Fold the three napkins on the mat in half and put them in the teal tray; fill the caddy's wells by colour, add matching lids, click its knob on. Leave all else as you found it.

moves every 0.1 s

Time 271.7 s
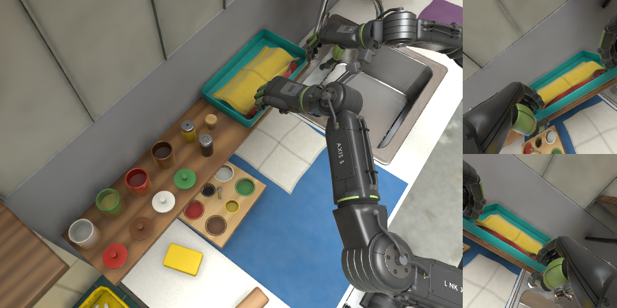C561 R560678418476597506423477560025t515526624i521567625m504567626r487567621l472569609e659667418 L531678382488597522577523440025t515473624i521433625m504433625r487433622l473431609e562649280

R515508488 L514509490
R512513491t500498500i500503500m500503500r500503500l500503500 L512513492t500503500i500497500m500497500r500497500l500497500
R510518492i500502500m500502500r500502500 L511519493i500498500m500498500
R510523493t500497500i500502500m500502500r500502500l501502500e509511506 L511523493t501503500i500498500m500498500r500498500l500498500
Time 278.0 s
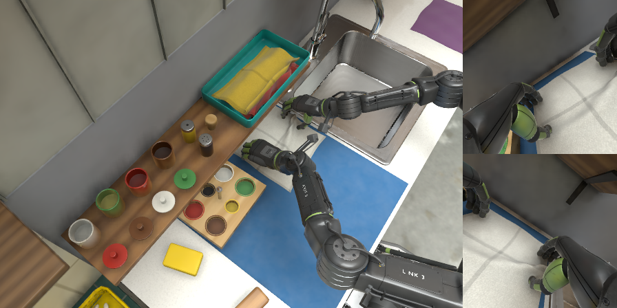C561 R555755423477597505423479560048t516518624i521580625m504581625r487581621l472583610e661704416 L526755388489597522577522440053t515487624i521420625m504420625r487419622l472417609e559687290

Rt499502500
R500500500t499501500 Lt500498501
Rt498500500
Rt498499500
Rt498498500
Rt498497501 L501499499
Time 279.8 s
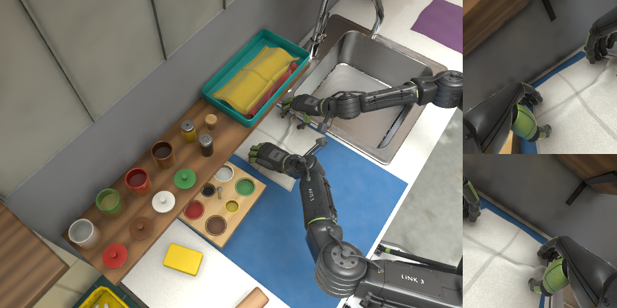C561 R554754423476597506423478560052t515514624i521580625m504581625r487581621l472583610e661704416 L531754384489597522577522440052t515487624i521420625m504420625r487419622l472417609e557686286

L502503499
L502502499
Rt498494501 L501501499
hold
Lt500501501
hold
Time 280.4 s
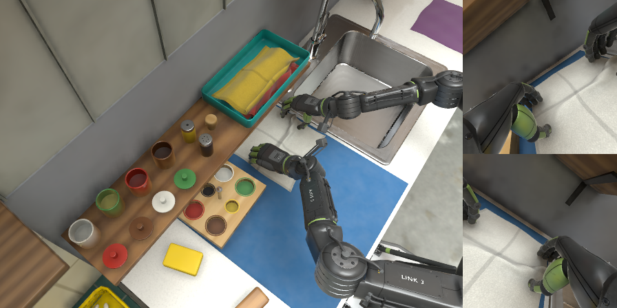C561 R554754423476597506423478560052t515513624i521580625m504581625r487581621l472583610e661704416 L531755384489597522577522440051t515486624i521420625m504420625r487419622l472417609e557686286

hold
L500502500t501502500
L499502501
Rt499495500 L499502501
L499502501
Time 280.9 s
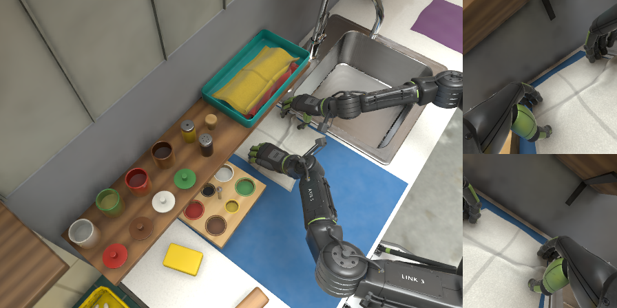C561 R554754423476597506423478560052t515513625i521580625m504581625r487581621l472583610e661704416 L531755384489597522577522440054t515488624i521420625m504420625r487419622l472417609e557686286

L499502501
L498502501t501498500
L498502502
L498502502t501496500
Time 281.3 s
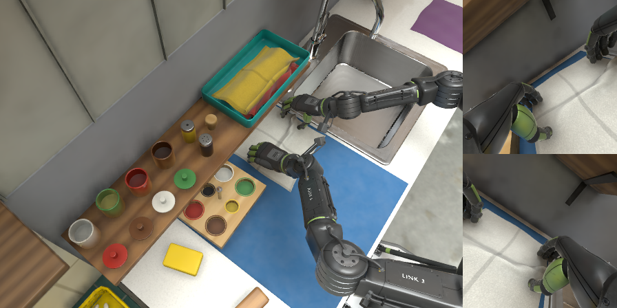C561 R554754423476597506423478560052t515513625i521580625m504581625r487581621l472583610e661704416 L530755385489597521577522440056t515491624i521420625m504420625r487419622l472417609e558686287

L498502501
L497502501t501493501
L497502502
Lt501491500
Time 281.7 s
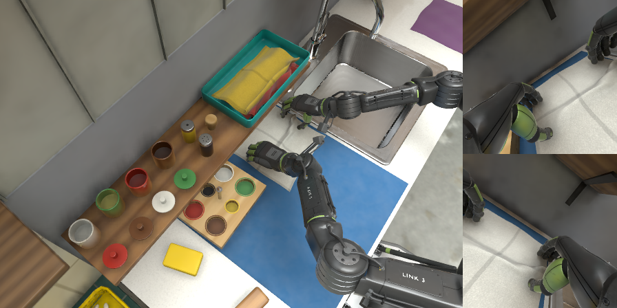C561 R554754423476597506423478560052t515513625i521580625m504581625r487581621l472583610e661704416 L529755386490597521577521439058t515492625i521420625m504420625r487419622l472417609e558686288

L497503501t501489500
L497503502
Lt501491499
L499502500t501491499
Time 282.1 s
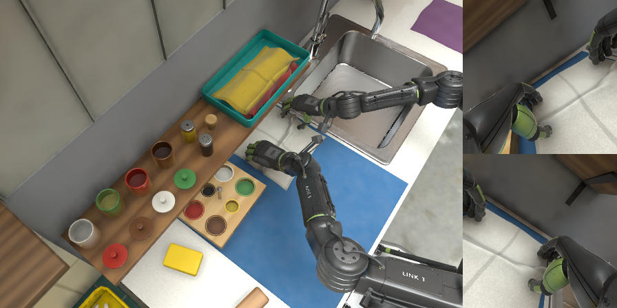C561 R554754423476597506423478560052t515513624i521580625m504581625r487581621l472583610e661704416 L529755386490597521577521440053t515487625i521420625m504420625r487419622l472417609e558687289

hold
hold
Lt500498500
Lt500499500
Lt499500500
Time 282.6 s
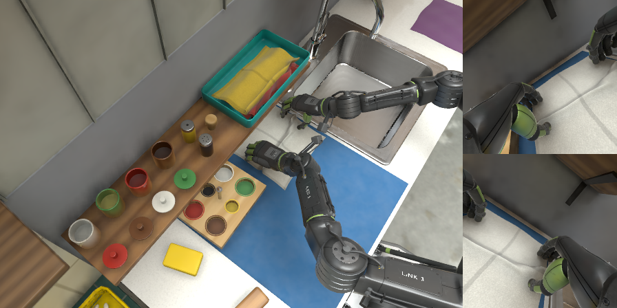C561 R554754423476597506423478560052t515513624i521580625m504581625r487581621l472583610e661704416 L528755386489597522577522440048t516482624i521420625m504420625r487419622l472417609e558687288

L499501500t499501500
Rt500495500 L498501501
L498501501t499501500
L498501501t499501500
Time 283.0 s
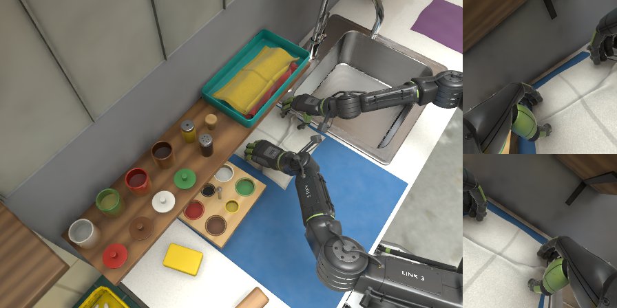C561 R554754423476597506423478560052t515513624i521580625m504581625r487581621l472583610e661704416 L528755387489597522577522440051t515485624i521420625m504420625r487419622l472417609e558687289

L498501501
L497501500t499500501
L497502500
Rt499496500 L497502501
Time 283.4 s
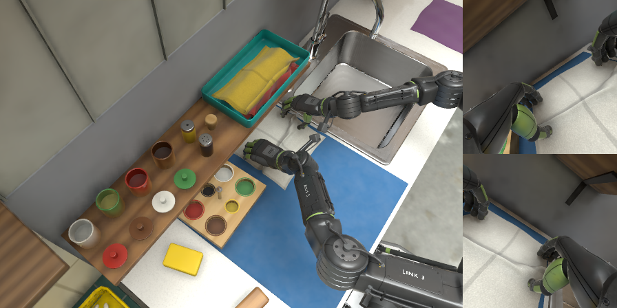C561 R554754423476597506423478560052t515513624i521580625m504581625r487581621l472583610e661704416 L527755388489597522577522440055t515489625i521420625m504420625r487419622l472417609e559687290

Lt499497500
L497503500t499496500
L497503501t499495499
Lt499493499
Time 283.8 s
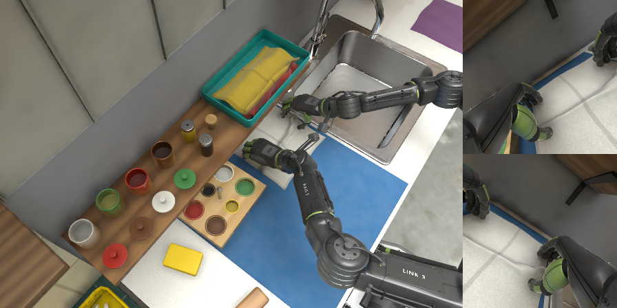C561 R555754423476597506423478560052t515513624i521580625m504581625r487581621l472583610e661704416 L526755388490597521577522440056t515491625i521420625m504420625r487419622l472417609e559687291

hold
Lt499493500
Lt500493500
hold
L498502500
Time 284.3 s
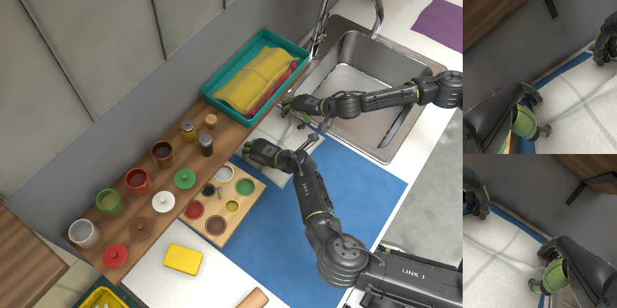C561 R554754423476597506423478560052t515513624i521580625m504581625r487581621l472583610e661704416 L526755388489597521577522440052t515486624i521420625m504420625r487419622l472417609e559687291

hold
L498502500
L498501500
L498501501
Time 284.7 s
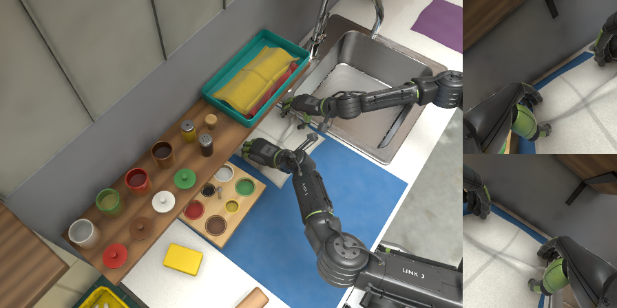C561 R554754423476597506423478560052t515513624i521580625m504581625r487581621l472583610e661704416 L525755389489597521577522440050t515485624i521420625m504420625r487419622l472417609e559687291

L498501501t500497500
L498501500t500498500
L498501500e502499505
L498501501
